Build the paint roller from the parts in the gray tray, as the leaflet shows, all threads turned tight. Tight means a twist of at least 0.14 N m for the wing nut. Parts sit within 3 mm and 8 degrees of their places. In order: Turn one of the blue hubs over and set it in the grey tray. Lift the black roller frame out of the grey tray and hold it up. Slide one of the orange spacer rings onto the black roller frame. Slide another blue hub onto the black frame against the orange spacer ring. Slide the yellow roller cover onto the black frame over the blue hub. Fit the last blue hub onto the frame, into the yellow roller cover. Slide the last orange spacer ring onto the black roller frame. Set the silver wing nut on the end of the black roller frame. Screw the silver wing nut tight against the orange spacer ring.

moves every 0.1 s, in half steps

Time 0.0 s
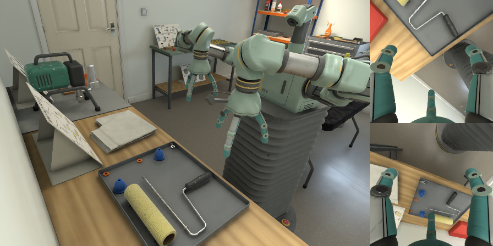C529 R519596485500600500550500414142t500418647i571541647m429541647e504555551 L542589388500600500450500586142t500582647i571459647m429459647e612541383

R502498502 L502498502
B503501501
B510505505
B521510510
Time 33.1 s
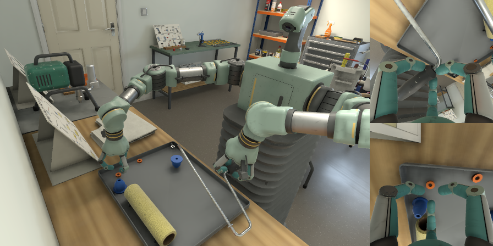C529 R444653421500600500597500523030t500477632i520512632m480511632e474580484 L541620388482595526408494461023t500517628i521491632m483495631e609546336

R496556500
R498552500
R500540500
R502522502
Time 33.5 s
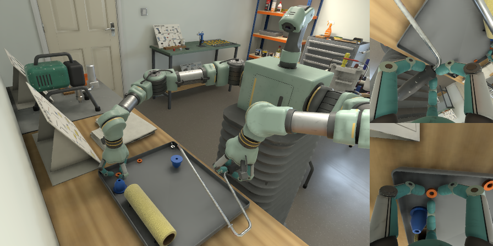C529 R443661421500600501597500523030t500477632i520512632m480511632e475585482 L541621388482595526408494461023t500517628i521491632m483495631e609546336

hold
hold
hold
hold
Rt500504500i497498500m503499500
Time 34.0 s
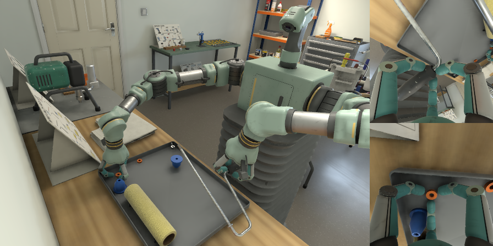C529 R443662421499600500597500523030t500477632i520512632m480511632e475586482 L541620388482595526408494461023t500517628i521491632m483495631e609546336

Ri496498500m504498500
Rt500504500 Li477509482
Rt500503501i496498501m504498501
Rt500503501i496498501m504498501
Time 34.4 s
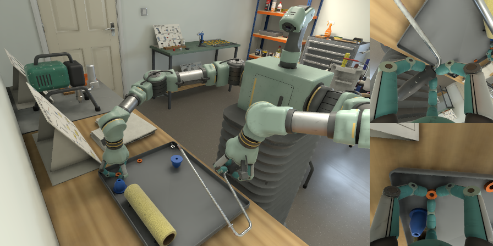C529 R443662421499600500597500523019t500482633i515509633m485509632e475586482 L541620388482595526408494461023t500517628i521491632m483495631e609546336

Rt500503500i496498500
Rt500500499i498499499m502499499
Rt500504496i494496495m506497495
Rt500507495i490494492m510494492
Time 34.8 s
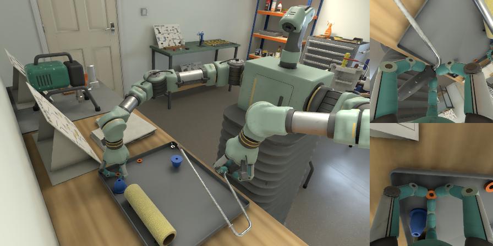C529 R443662421500600500597500523017t500483632i514508632m486508632e475586482 L541620388482595526408494461023t500517628i521491632m483495631e609546336

Ri490494492m511494492
R502498502t500507496m510494493
Ri490495494
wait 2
R502496502
R502490502
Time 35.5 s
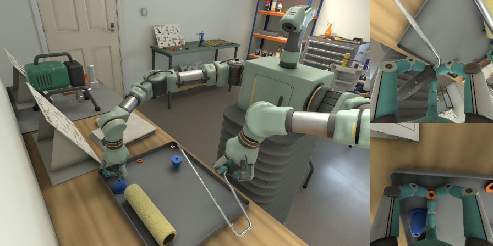C529 R443662421499600500597500523016t500483632i513508631m486508632e475586482 L541620388482595526408494461023t500517628i521491632m483495631e609546336

R502480502 Li476509482
R502464502
R504442500498500498500
R508418501496502496500 Li477509482
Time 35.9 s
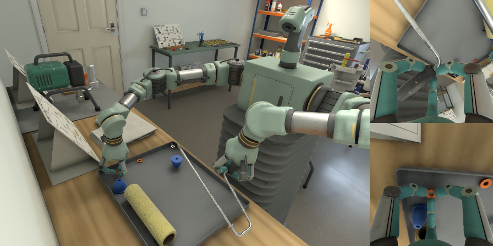C529 R443657421500600500597500523016t500483632i513508632m486508632e475583483 L541621388482595526408494461023t500517628i521491632m483495631e609546336

R522396498491506487500
R541384493486512479500
R565380489477520466500
R583380487468528455500 Lm520502487
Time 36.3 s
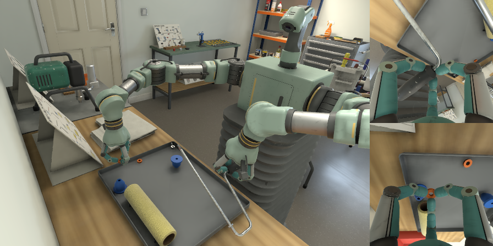C529 R449640419511599492598491516016t500483632i513508632m486508632e473576487 L541620388482595526408494461023t500517628i521491632m483495631e609546336

R598384484462532447500
R604384483459534442500
R608384483459534440500
R608384483459534440500
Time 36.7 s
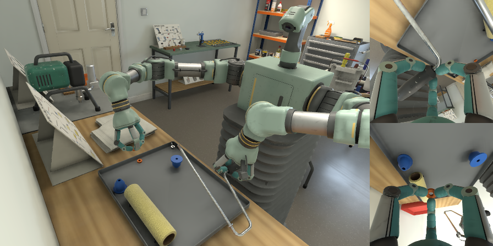C529 R465623416535588467593465504016t500483632i513508632m486508632e472576499 L541620388482595526408494461023t500517628i521491632m483494631e609546336

R610384483459534440500
R610388481459534440500
R609396475459532440500i492494494m509493493
R607410467461532442500
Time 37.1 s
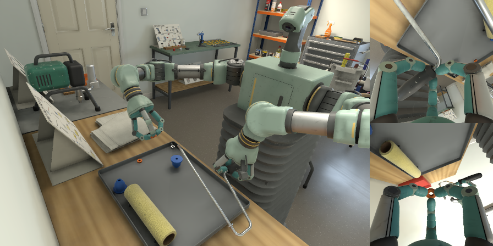C529 R482606411550565443579439499016t500483632i513508632m486508631e472582510 L541620388482595526408494461023t500517628i521491632m483494631e609547336

R600434454466526451500
R589460443475520462500 Lt500496498
R569482446484512477500 Lt500496499
R548494456491508487500
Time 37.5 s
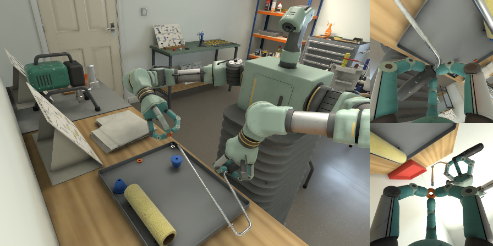C529 R494600404554547430566425500016t500483632i513508632m486508631e473591512 L541620388482595526408494461023t500517628i521491632m483495631e609547336

R528500474
Lm520501487
R506498497498500500500
hold
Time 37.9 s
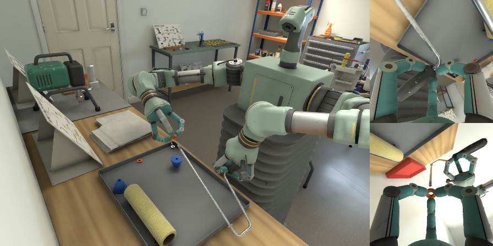C529 R497600400554545429564424501016t500483632i513508632m486508631e473592510 L541620388482595526408494461023t500517629i521491632m483494631e609547336

hold
R502498502
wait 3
R506502495
R511508487
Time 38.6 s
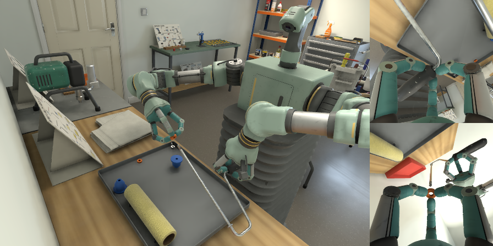C529 R497600400554545428564424501016t500483632i513508632m486508631e473593510 L541620388482595526408494461023t500517629i521491632m483494631e609546336

R516514477498500500500
R518518473
R520516474
R520514478 Li477508482
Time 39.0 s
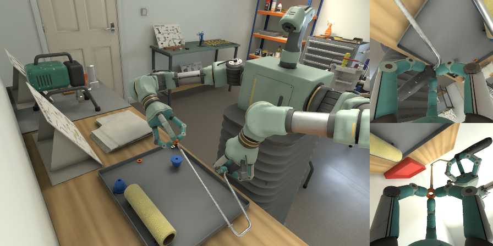C529 R499602397554544428564423501016t500483632i513508632m486508631e474594507 L541620388482595526408494461023t500517629i521491632m483494631e609547336

R522512478
R524514474
R531520465
R534522459
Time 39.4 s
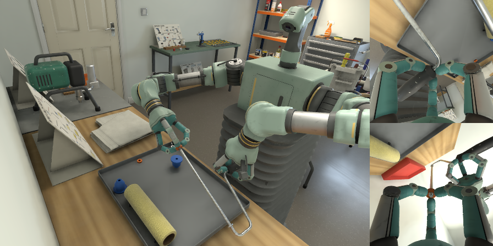C529 R502605393554544428564423502016t500483632i513508632m486508631e474596503 L541620388482595526408494461022t500517629i521491632m483494631e609546336

R531522461
R527516470t500508494m508492493
R518510481
R511504493
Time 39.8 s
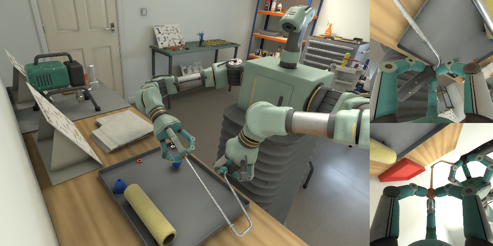C529 R506608387554544428564423501016t500483632i513507632m485507631e474598498 L541621388482595526408494461022t500517629i521491632m483494631e609547336

hold
hold
hold
Rt500506496i494495496m507496495
Rt500502499i498498499m503498499
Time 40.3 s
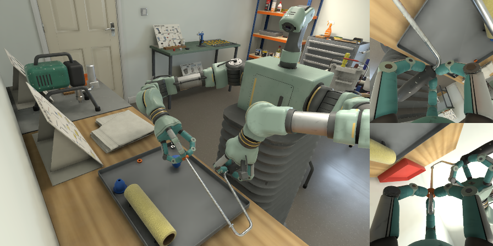C529 R506609387554544428564423501016t500483632i513507632m485506631e475598498 L541620388482595526408494461022t500517629i521491632m483494631e609546336

Rt500499500i501500500m499500500
Rt500498500i502501500m498501500
Rt500496500i503502500m496502500
Rt500495500i505503500m495503500
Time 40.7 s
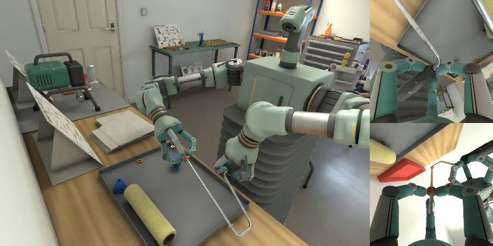C529 R506609387554544428564423501020t500481632i515508632m483507632e475598498 L541620388482595526408494461022t500517629i521491632m483494631e609547336

Ri504503500m497504500
Rm498503501
R502496502t500499501i502502501m499502501
R495490512
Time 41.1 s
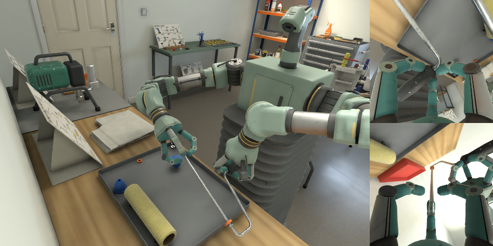C529 R506609387554544428564423501028t500478632i519511632m480510632e475598498 L541620388482595526408494461022t500517629i521491632m483494631e609547336

R486482523
R468470543m500501500
R454458564
R441448581506500503500
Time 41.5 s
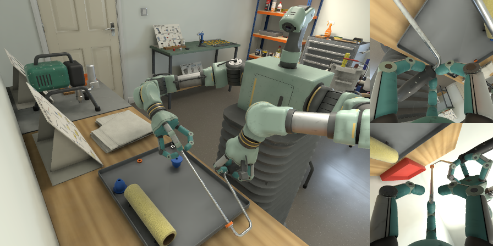C529 R503606391554544428564423501030t500477633i520512633m480511632e474596502 L541621388482595526408494461022t500517629i521491632m483494631e609547336

R432444589511500507500t500496500i503502500m496502500
R421456582523500516500t500492500i507504500m492504500
R412478567532500525500i507504500m493504500
R400512542541500532500
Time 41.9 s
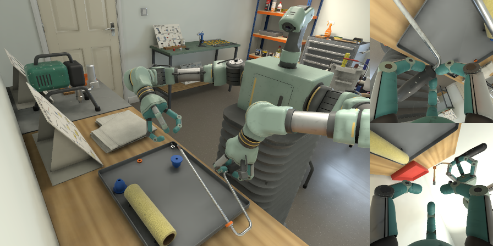C529 R493599403552551431568426496041t500471633i524514633m475514632e473587511 L541620388482595526408494461022t500517629i521491632m483494631e609547336

R392544519547500536500
R386570500551500538500 Li477508483
R384584490553500541500
R383590484553500541500
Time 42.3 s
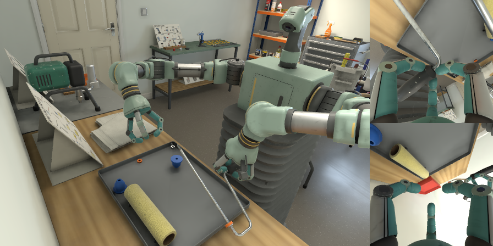C529 R474609406539577449581445479047t500469633i527516633m472516632e472577502 L541621388482595526408494461022t500517629i521491632m483494631e609547336

R385594482553500541500
R391598483551500540500
R403604486551500540500
R427614490551500542500
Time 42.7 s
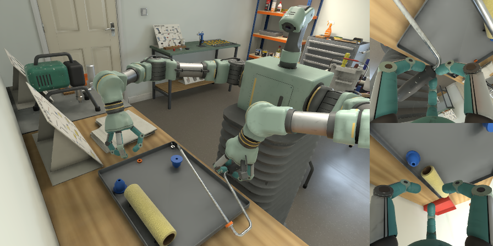C529 R456624404522594472589469467047t500469633i527516633m472516632e474572484 L541621388482595526408494461022t500517629i521491632m483494631e609546336

R453620492549500540500
R478610494541500536500
R492592497532500527500
R500558500521500518500 Lm520501487
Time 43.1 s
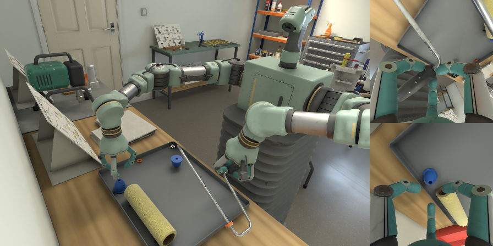C529 R449642404504600495593495463047t500469633i527516633m472516632e478575470 L541621388482595526408494461022t500517629i521491632m483494631e609546336

hold
R502510502
hold
hold
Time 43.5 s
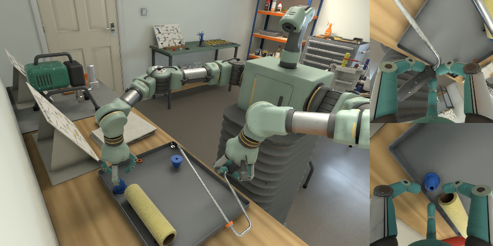C529 R449646404500600500593500463047t500469633i527516633m472516632e480577467 L541620388482595526408494461022t500517629i521491632m483494631e609546336

hold
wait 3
R504498504
hold
hold
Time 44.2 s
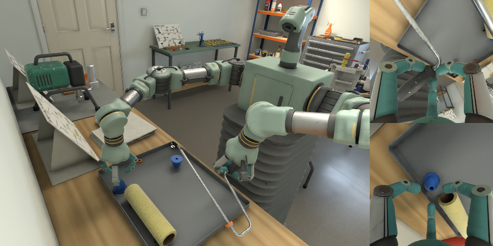C529 R449646404500600500593500463047t500469633i527516633m472516632e480577467 L541621388482595526408494461022t500517629i521491632m483494631e609546336

hold
R504508502
R504524502
R506546503
R504562502
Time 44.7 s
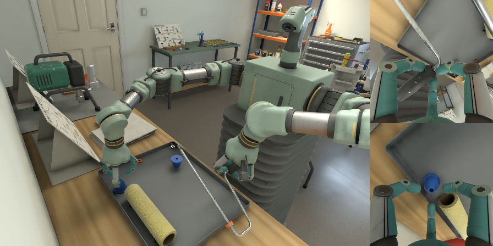C529 R449649404500600500593500463047t500469633i527516633m472516632e480578467 L541620388482595526408494461022t500517629i521491632m483494631e609546336

R504560502
R502548504
R502528504
hold
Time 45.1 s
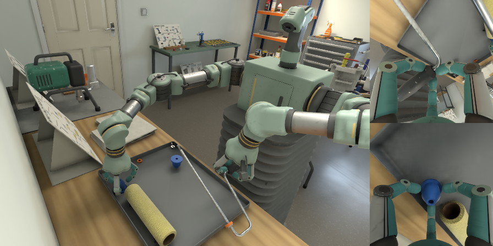C529 R449658404500600500593500463047t500469633i527516633m472516632e480584466 L541621388482595526408494461022t500517629i521491632m483494631e609546336

hold
hold
hold
Rt500504500i496497500m504498500
hold
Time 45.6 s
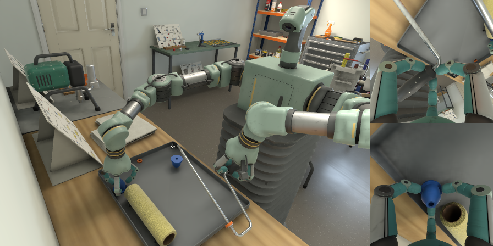C529 R449658404500600500593500463043t500471633i526515633m474515632e480584466 L541620388482595526408494461022t500517629i521491632m483494631e609546336

Rt500504500i496497500m504498500
Rt500506500i495498500m504498500
Ri495498500m504498500
Rt500504500i495498500m504497500
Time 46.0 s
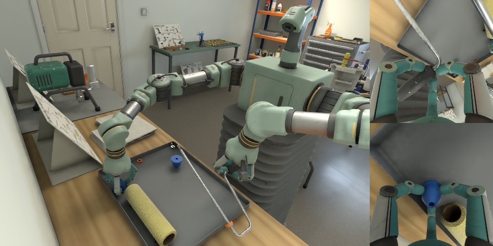C529 R449658404500600500593500463034t500476633i521513633m477513633e480584466 L541620388482595526408494461022t500517629i521491632m483494631e609546336

Rt500499499i498499499m502498499
Rt500501498i496497497m505497497
Rt500504496i493496495m508496495
Rt500505497
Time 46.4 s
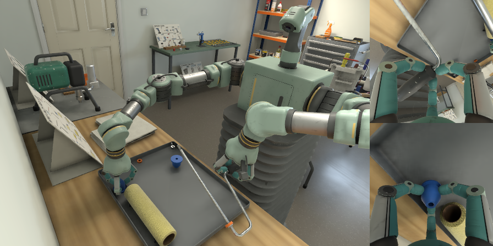C529 R449658404500600500593500463033t500475632i521511632m478512632e480584466 L541621388482595526408494461022t500517629i521491632m483494631e609546336

hold
R504496502m506496497
hold
hold
R502490502
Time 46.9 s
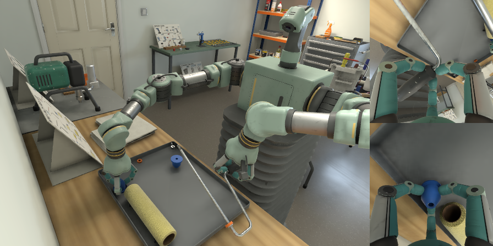C529 R449658404500600500593500463032t500476632i520511632m478512632e480584466 L541620388482595526408494461022t500517629i521491632m483494631e609546336

R502478502
R502456502
R506432504498500500500
R513406507492500495500 Lt500497499
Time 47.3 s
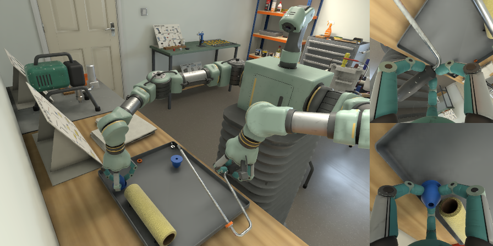C529 R449654404500600500593500463032t500476632i520511632m478512632e480581466 L541621388482595526408494461022t500517629i521491632m483494631e609546336

R527388510485500489500
R549380514472500478500
R571378520461500469500
R586378525449500462500
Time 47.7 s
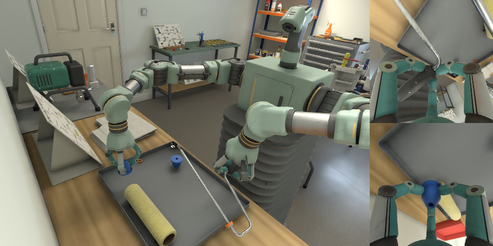C529 R457635405511598486592485464032t500476632i520511632m478512632e476573477 L541620388482595526408494461023t500517629i521491632m483494631e609546336

R596378528443500457500
R602378529440500453500
R604378529438500453500
R604380529438500451500
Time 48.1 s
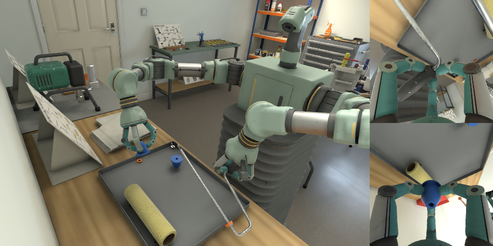C529 R472617408532584457585454474032t500476632i520511632m478512632e472575499 L541620388482595526408494461023t500517629i521491632m483494631e609547336

R604384525438500453500
R603398511440500453500 Lm521500487
R603418493443500457500
R593448472455500464500
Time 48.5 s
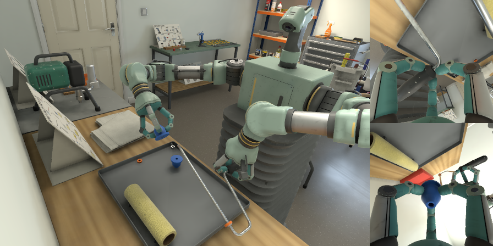C529 R486602409547561436573433489032t500476632i520511632m478512632e472584513 L541620388482595526408494461023t500517629i521491632m484494631e609547336

R578472456466500473500 Li476508483m520501487
R556490457
R537498467
hold
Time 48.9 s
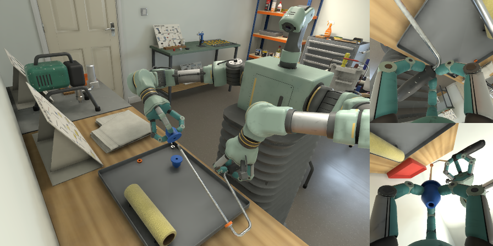C529 R496599402553546428565424500032t500476632i520511632m478512632e473592512 L541621388482595526408494461023t500517629i521490632m484494631e609547336

hold
R506498499498498500500
hold
hold
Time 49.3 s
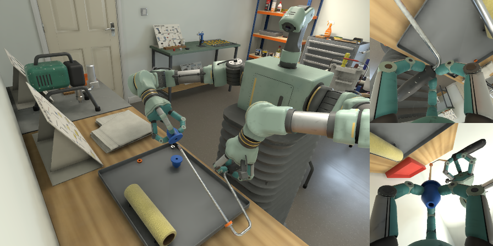C529 R497599401554545428565424501032t500476632i520511632m478512632e473592511 L541620388482595526408494461023t500517629i521490632m484494631e609547336

R502498500500500500500
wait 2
R502504498i495496497m507496496
R503510494498500500500
R505514486
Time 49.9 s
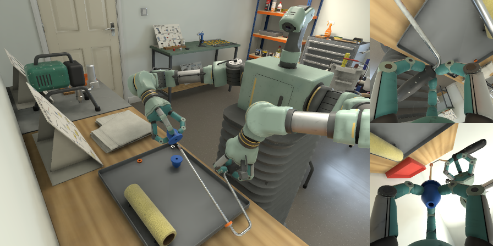C529 R497600401554545428565424501032t500476632i521511632m479512632e473593511 L541620388482595526408494461023t500517629i521490632m484494631e609547336

R510514483
R514512481
R518512479
R522516474
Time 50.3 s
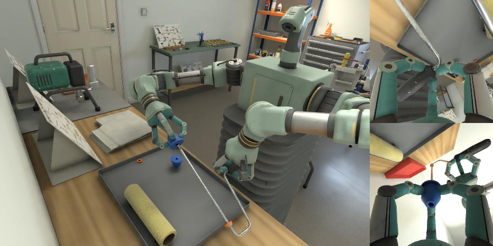C529 R498602398554544428565424502032t500475632i521510632m479512632e474594508 L541621388482595526408494461023t500517629i521490632m484494631e609547336

R529520466e501508466
R534524459
R536524455
R533520461
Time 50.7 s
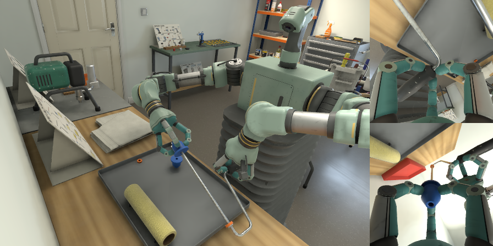C529 R502606392554544428565424502032t500476632i521510632m479512632e474596503 L541621388482595526408494461023t500517629i521490632m484494631e609547336

R527514470i493498497m506495497
R517508483
hold
hold
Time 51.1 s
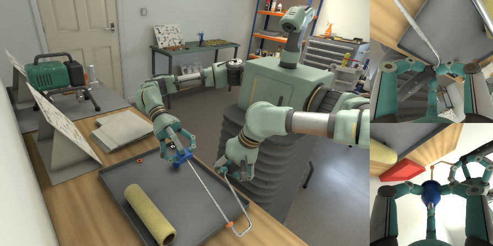C529 R505608388554544428565424501032t500476632i520511632m478512632e474597500 L541620388482595526408494461023t500517629i521490632m484494631e609547336

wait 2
Rt500502499i497498498m503498498
Rt500499500i499500500m501500500
Rt500499500i501501500m499501500
Rt500498500i502502500m498501500
Rt500496500i503502500m497502500
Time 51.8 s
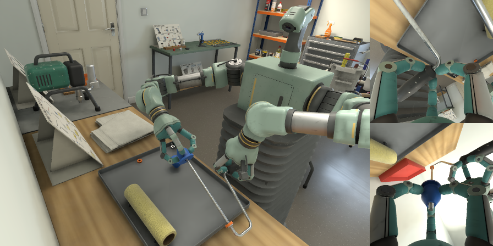C529 R506608388554544428565424501037t500473632i522513632m477513632e474597500 L541620388482595526408494461023t500517629i521490632m484494631e609547336

Ri503502500m497502500
Rm498501500
Ri502501500 Lt500497498
R497494508i502501500m499501500
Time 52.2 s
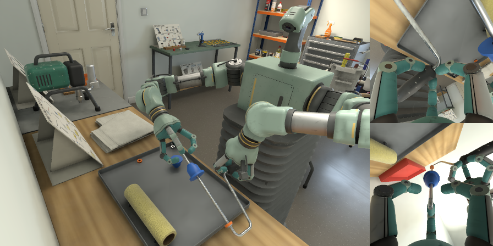C529 R506608388554544428565424501043t500470632i525514632m474514632e474597500 L541621388482595526408494461023t500517629i521490632m484494631e609547336

R490488517
R477478534
R463464553 Li476507483
R446458566500496502500
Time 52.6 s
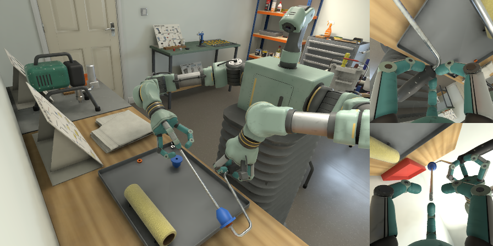C529 R502605393554544428565424501044t500470632i526515632m473515632e474596503 L541621388482595526408494461023t500517628i521490632m484494631e609547336

R432458566503492508500
R421468555508484519500t500496504i507504508m493504508
R411480537514474529500t500489512i511507513m489506513
R406494520517466540500t500476513i518511512m482511512
